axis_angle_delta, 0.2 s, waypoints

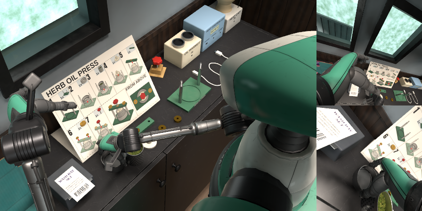R 503 -136 34, -2 -13 -99, 99 -12 0, 87, tips 15 -4 124, 24 97 127, 6 99 126, -10 40 66, -21 39 60. L 495 66 544, 1 -84 -55, -100 -5 6, 96, tips 15 12 123, 21 -106 124, 4 -106 125, -13 -107 122, -28 -104 102. Base. Camera 33 458 1150, 29 -60 -75, -90 -44 0

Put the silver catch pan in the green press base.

right position: 0.0 0.0 -0.5; rotation: -0.40 -0.87 0.28 0.1; gripper: 6.2; thumb: 0.1 2.2 0.2; index: -0.1 -0.6 0.1; middle: 0.0 -1.1 0.0; ring: 0.0 0.0 -0.3; little: 0.0 0.0 -0.3
left position: 0.0 0.0 0.0; rotation: 0.94 -0.20 0.28 0.1
